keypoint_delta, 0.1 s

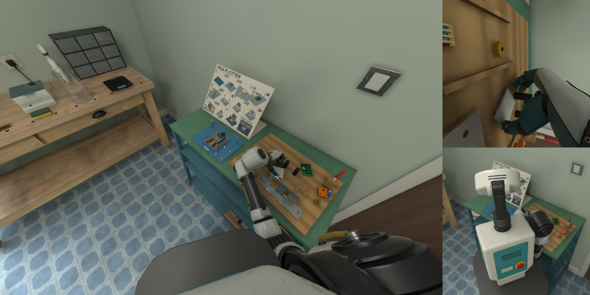R 277 624 399, 62 75 -23, 36 0 93, 67, tips 15 6 124, 24 88 125, 6 87 125, -10 41 66, -22 39 60. Base. Head -15 48. Camera 655, 0 76 65, 100 -1 0

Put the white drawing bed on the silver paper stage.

R502499499497502501497502501t500500500i500500500m500500500l500500500 B500500500
